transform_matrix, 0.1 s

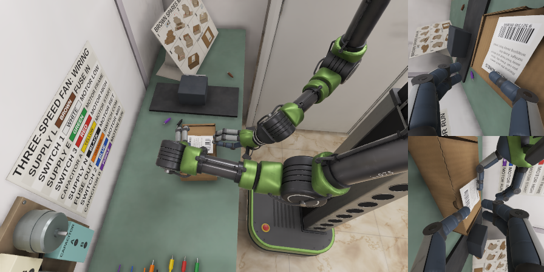R 449 -5 963, 93 -6 -37, 37 5 93, 19, tips 0 -19 146, 12 17 146, -12 17 146. L 568 -7 962, 7 -86 -50, -22 47 -85, 47, tips 0 32 145, 12 -33 146, -12 -33 147. Base. Camera 425 430 1706, 9 -52 -85, -99 -12 -4
right matrix: 0.042 0.372 0.927 0.449 0.997 0.048 -0.064 -0.005 -0.068 0.927 -0.369 0.963; gripper: 0.019; thumb: 0.000 -0.019 0.146; index: 0.012 0.017 0.146; middle: -0.012 0.017 0.146
left matrix: -0.974 -0.216 0.071 0.568 -0.168 0.474 -0.864 -0.007 0.153 -0.854 -0.498 0.962; gripper: 0.047; thumb: 0.000 0.032 0.145; index: 0.012 -0.033 0.146; middle: -0.012 -0.033 0.147
base: 0.000 0.000 0.000

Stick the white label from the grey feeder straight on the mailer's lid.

right matrix: 0.037 0.550 0.834 0.463 0.994 -0.110 0.028 -0.034 0.107 0.828 -0.550 0.971; gripper: 0.020; index: 0.012 0.018 0.146; middle: -0.012 0.018 0.146
left matrix: -0.972 -0.225 0.066 0.565 -0.168 0.472 -0.865 -0.006 0.163 -0.852 -0.497 0.950; gripper: 0.082; thumb: 0.000 0.067 0.143
